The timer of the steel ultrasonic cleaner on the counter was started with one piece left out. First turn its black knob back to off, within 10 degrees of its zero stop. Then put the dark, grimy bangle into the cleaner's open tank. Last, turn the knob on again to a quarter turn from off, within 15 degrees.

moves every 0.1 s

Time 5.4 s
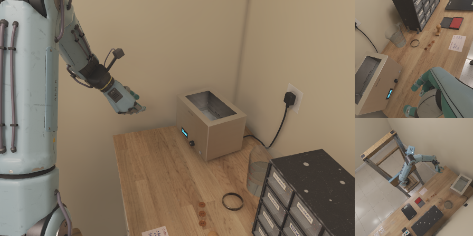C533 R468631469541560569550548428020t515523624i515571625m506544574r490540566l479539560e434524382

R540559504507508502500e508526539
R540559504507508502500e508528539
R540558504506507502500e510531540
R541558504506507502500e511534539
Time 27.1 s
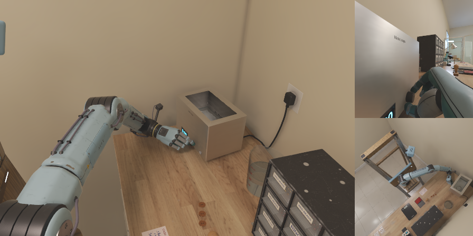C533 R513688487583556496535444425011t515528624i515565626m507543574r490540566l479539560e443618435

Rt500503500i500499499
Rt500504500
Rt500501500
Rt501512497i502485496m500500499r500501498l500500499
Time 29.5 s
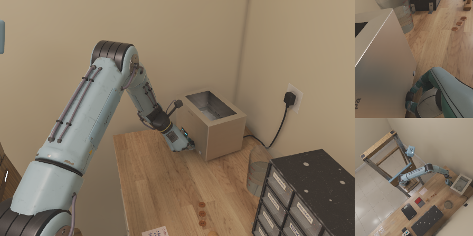C533 R514688486549566557539542418007t515532624i516562625m507545563r490542556l478542551e459572422

R501500496521499512500
R502500497521499512500
R502500497521499512500e497484492
R501500497520499512500
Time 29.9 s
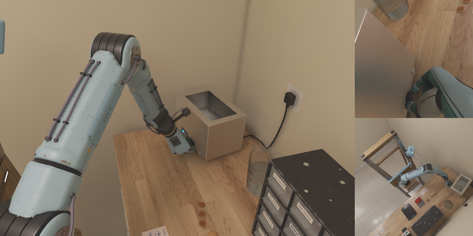C533 R514688486540556572533565431007t515532624i516562625m507545563r490542556l478542551e461565418

R501500498520498511500e480493502
R501500497516499509500
R500501496513499508500
R500501497510499507500
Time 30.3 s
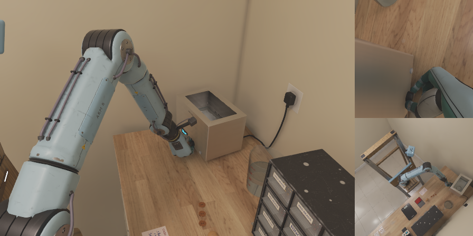C533 R514688486534546582526579445007t516532624i516562625m507545563r490542556l478542551e456563418

R501500498508499505500
Rt506537482i506466482r499501500
hold
hold
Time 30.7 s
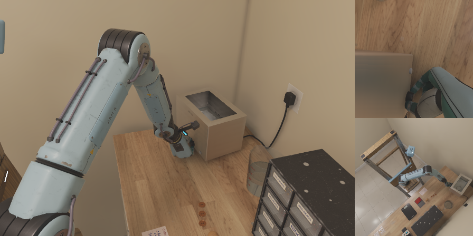C533 R514688486532542585524583449007t516531624i516562625m507545563r490543556l478542551e467562414

R500498499
hold
hold
Rt505530487i505471487
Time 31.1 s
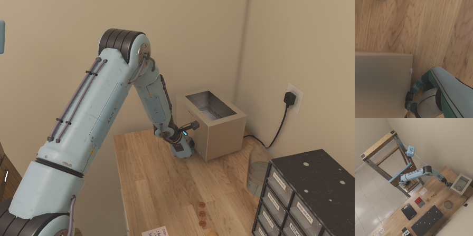C533 R514688486532542585524583449007t516532624i516562625m507545563r489543556l478542551e467562413

R499497497t502512497i502488497
R497494491498500499500t500499500i501500500
R494490485496500498500i501500500
R489484477493501496500i500500499
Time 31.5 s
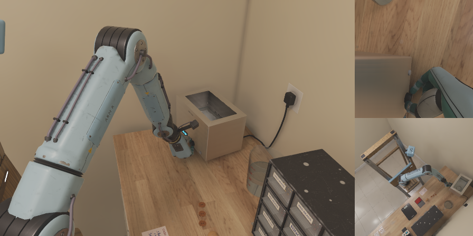C533 R513686483533544584525581447008t516531624i517563625m507545563r489543556l478542551e465560413

R484480473491501493500t500499500i499502500
R477475471489503489500t500495500i499505500m500499504r500498502l500499501
R471470470488505485500t499492500i499508500m500499506r500499504l501498506
R465467470486506483500t499490500i499511500r501497505l500499504
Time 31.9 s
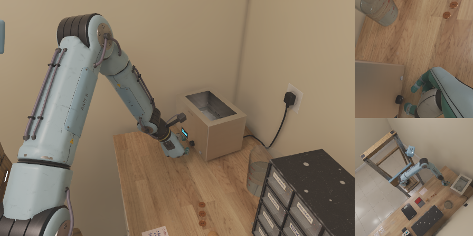C533 R506678474541549577532571437016t515525624i515569625m507544567r490541559l478540554e445554415

R463466470484507483500t500489500i500512500m499500506r500499506l500499503
R465469473483507486500t500489500i500512500m499500505l501499503
R469474478485506489500t500488500i500512500m500499505r500501503
R479483486489504494500t500488500i500512500r500500502l501499503
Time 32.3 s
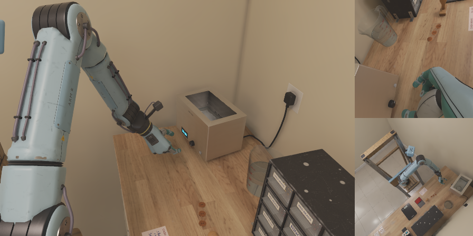C533 R496669465554554565537553424037t515512624i515584625m506544573r490540564l479539557e435547410

Rt500488500i500512500r500500502
Rt500488500i500511500m500500501l500500502
Rt500489500i500511500r500500501
Rt500489500i500510499
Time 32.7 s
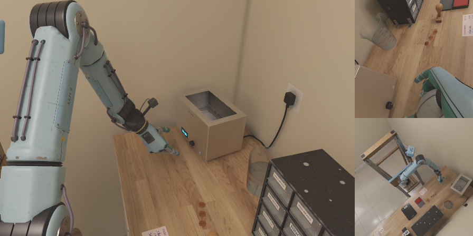C533 R494668464555556562537550422059t515497624i515599625m506543574r490540566l479539559e434546409

Rt500489499i500509498
hold
hold
Ri500501500
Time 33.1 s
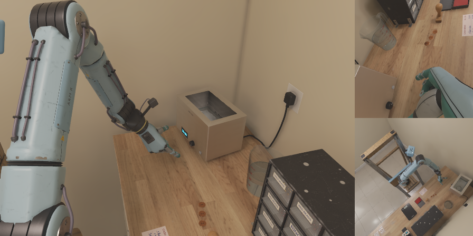C533 R494668464555556562537550422071t515488623i515606623m506543574r490540566l479539560e434546409

hold
hold
hold
hold
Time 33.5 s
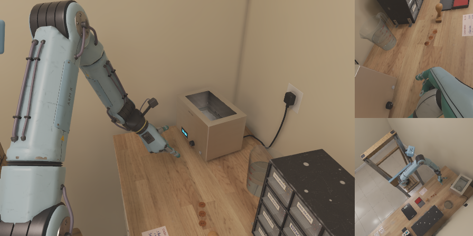C533 R494668464555556562537550422071t515488623i515606624m506543574r490540566l479539560e434546409

hold
hold
hold
hold
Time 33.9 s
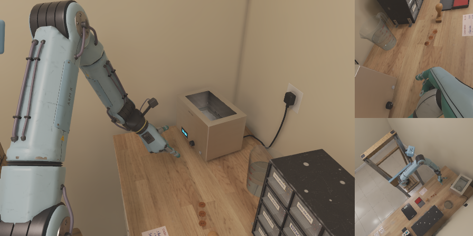C533 R494668464555556562537550422071t515488623i515606624m506543574r490540566l479539560e434546409

hold
hold
hold
hold
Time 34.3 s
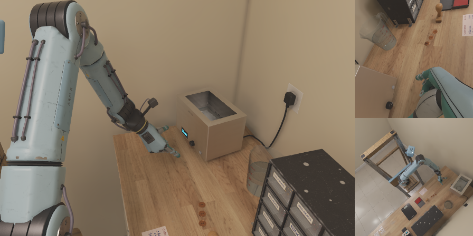C533 R494668464555556562537550422071t515488623i515606624m506543574r490540566l479539560e434546409

hold
hold
hold
hold
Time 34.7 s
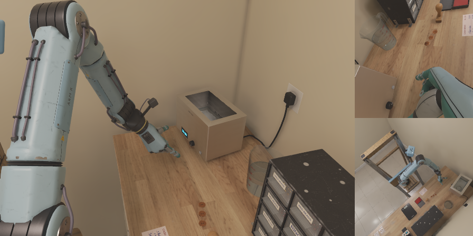C533 R494668464555556562537550422071t515488623i515606624m506543574r490540566l479539560e434546409

done
